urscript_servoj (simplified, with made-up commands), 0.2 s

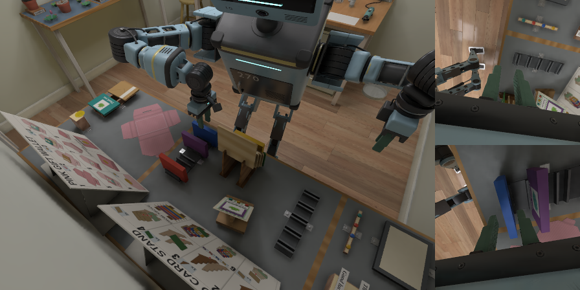R joints 132 39 -98 132 -83 84 12, 363 -130 123, 0 0 -100, 99 -17 0, 32. L joints 157 76 -94 113 112 -115 -58, 380 408 301, 0 0 -100, 99 -16 0, 22. Torso joints 374. Base. Camera 890 210 785, -54 -29 -79, -44 90 -3
right: servoj([2.3037, 0.6759, -1.7027, 2.2996, -1.4439, 1.4599, 0.2009])
right: rq_move(181)
left: servoj([2.7347, 1.3339, -1.6468, 1.9756, 1.9562, -2.0120, -1.0074])
left: rq_move(204)
set_torso([0.374])
set_base([0.000, 0.000, 0.0000])

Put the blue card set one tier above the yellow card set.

right: servoj([2.3003, 0.6754, -1.7061, 2.3008, -1.4494, 1.4590, 0.2029])
set_base([0.000, 0.000, -0.0001])
